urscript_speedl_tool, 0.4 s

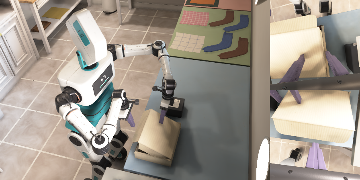R -103 1297 1046, 21 98 -2, -31 5 -95, 0. L 84 1322 1115, -16 98 -9, 30 14 94, 71. Base. Camera 1452, -5 69 72, 100 7 0

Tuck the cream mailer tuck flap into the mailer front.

speedl(in_tool([-0.023, -0.060, 0.072, -0.07, 0.04, 0.00]), a=5) # right
rq_move(255) # right
speedl(in_tool([0.000, 0.000, 0.000, 0.00, 0.00, 0.00]), a=5) # left
rq_move(114) # left
set_base([0.000, 0.000, 0.000])
